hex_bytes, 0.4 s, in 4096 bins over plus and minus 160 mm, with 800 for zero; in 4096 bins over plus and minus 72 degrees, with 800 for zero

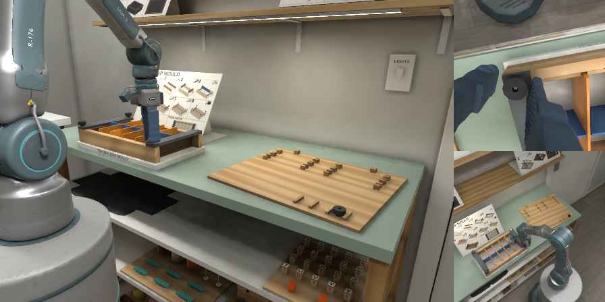R -235 260 959, 0 100 0, -46 0 89, 38. Base. Camera 359, 0 30 95, 100 -1 0

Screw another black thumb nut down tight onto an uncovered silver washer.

8997B87F68037FD2D794E800800800
